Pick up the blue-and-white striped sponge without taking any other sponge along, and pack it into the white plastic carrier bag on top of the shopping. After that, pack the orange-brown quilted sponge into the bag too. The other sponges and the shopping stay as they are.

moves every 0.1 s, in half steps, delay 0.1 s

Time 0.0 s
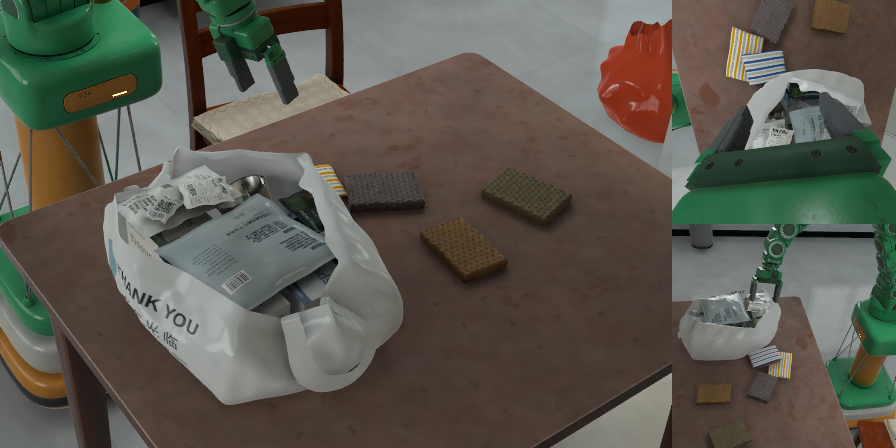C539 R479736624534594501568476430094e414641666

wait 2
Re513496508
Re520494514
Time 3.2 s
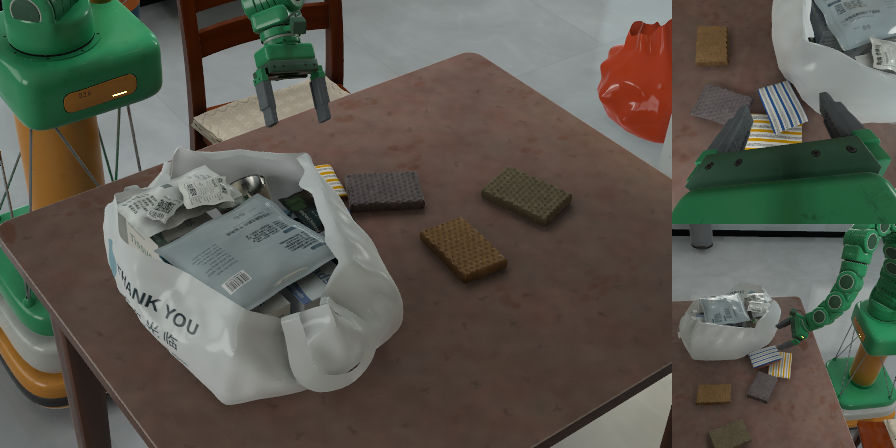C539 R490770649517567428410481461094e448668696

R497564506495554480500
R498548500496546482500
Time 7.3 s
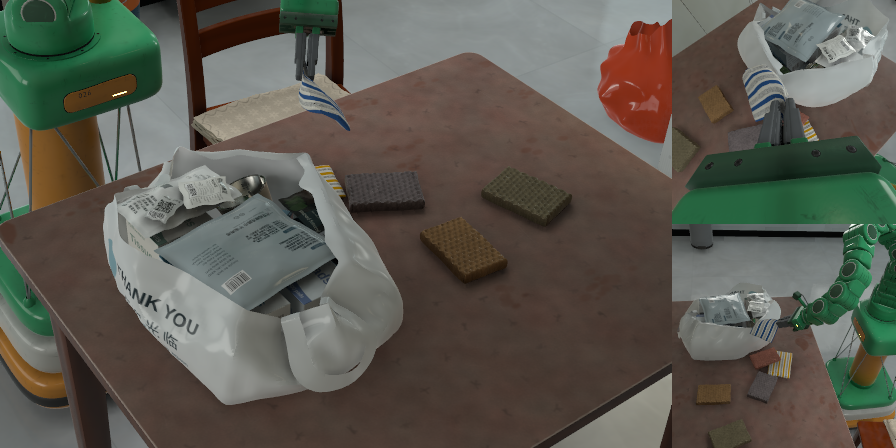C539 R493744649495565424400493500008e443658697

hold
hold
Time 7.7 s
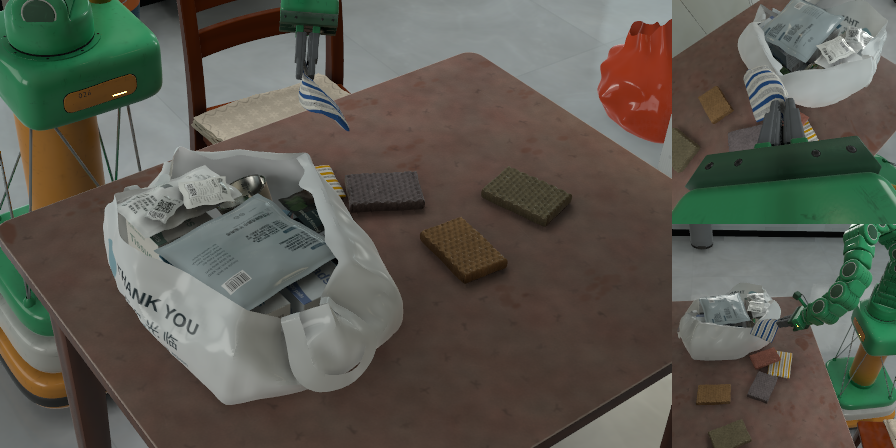C539 R493744649495564424400493500008e443659697

R482468458500502500500
R472464437500504498500
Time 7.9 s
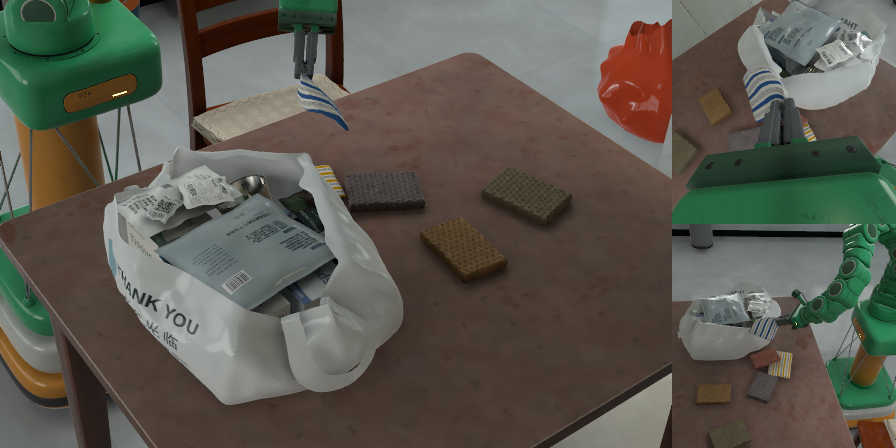C539 R491741644495564424400493501008e441657694

R464466422
R458474411500504498500
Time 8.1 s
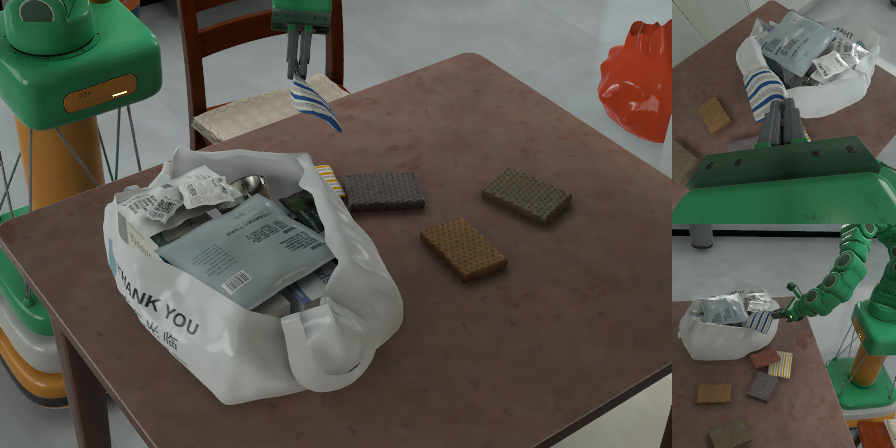C539 R487738636494564424400494502008e436656690

R457486405499506496500
R457498403499506496500e465502450
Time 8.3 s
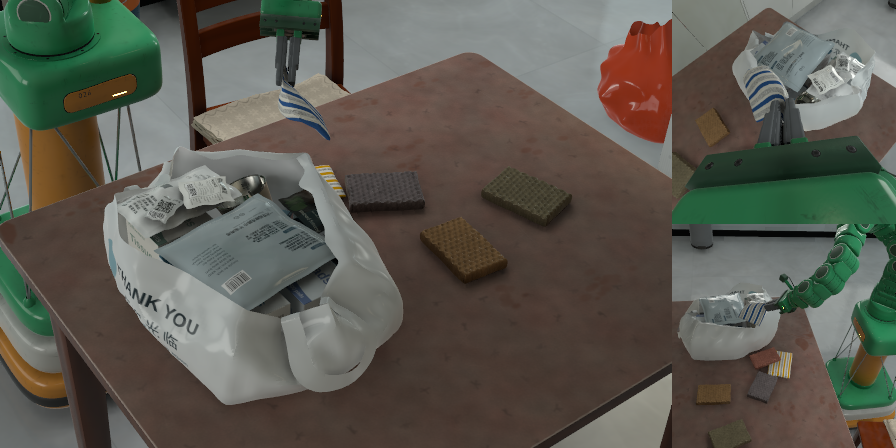C539 R484736628493565424400494504008e433655687

R455504403501508496500
R453508403501508496500
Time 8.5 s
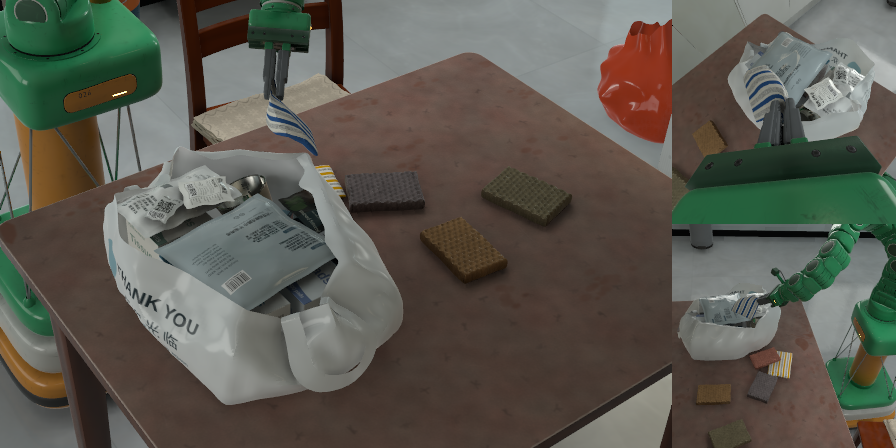C539 R478736615492565425400496508008e428656678

R455512405499506496500
R457514405500504498500
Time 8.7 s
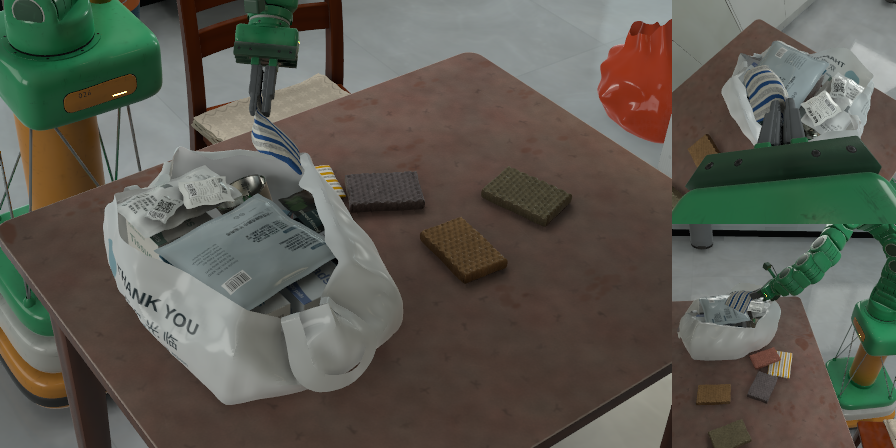C539 R474738604491566425401498510008e424658672

R455514403500504498500
R455516403499506496500
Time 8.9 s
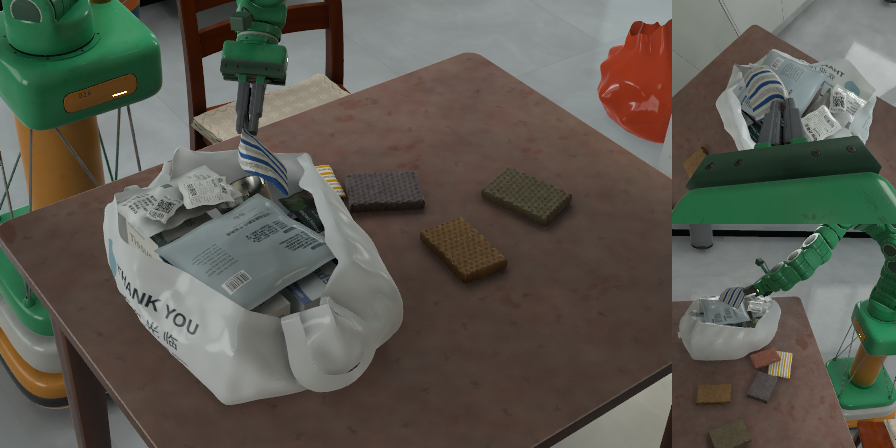C539 R469739594490566425401498512008e422660667

R460524410499506496500
R469550431
